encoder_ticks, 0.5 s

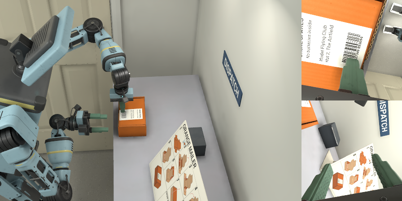R joints 45 12 -77 134 -64 -97 -33, 390 -36 1017, 100 -7 -1, 0 0 100, 70. L joints 126 33 -113 107 96 -72 -20, 468 144 931, 1 0 -100, -100 2 -1, 0. Torso joints 441. Base. Camera 502 -1256 2200, 6 75 -65, 100 -7 0
2564,2187,1166,3568,1317,946,1670,70,3477,2426,765,3265,3137,1229,1819,0,441,0,0,2048

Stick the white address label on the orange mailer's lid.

2564,2186,1166,3569,1317,946,1669,70,3479,2428,770,3267,3141,1224,1818,0,440,0,0,2048
